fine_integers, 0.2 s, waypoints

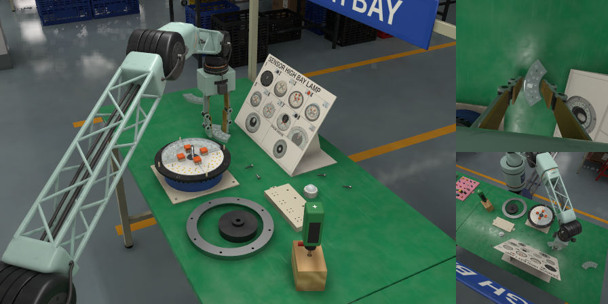R 816 -720 28, 0 0 -100, 2 -100 0, 56. Camera -592 -102 913, 76 -36 -54, -43 -90 -1
81630,-71953,2837,31395,335,27,5578

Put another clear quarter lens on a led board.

81629,-71955,2816,31392,334,31,3775
